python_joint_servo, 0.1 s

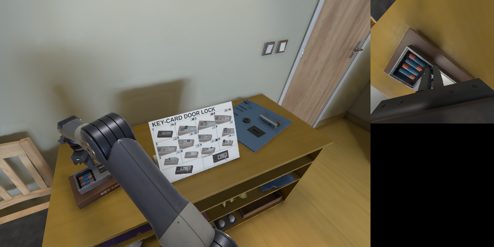R joints -17 62 46 0 72 -43, 649 187 90, 0 0 -100, 87 -50 -1, 8. Torso joints 478. Base. Camera 13 107 734, 64 -43 -64, -55 -83 0
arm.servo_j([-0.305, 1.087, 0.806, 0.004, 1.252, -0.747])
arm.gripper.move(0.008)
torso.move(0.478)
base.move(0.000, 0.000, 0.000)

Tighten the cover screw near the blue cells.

arm.servo_j([-0.301, 1.090, 0.803, 0.005, 1.251, -0.263])
arm.gripper.move(0.005)
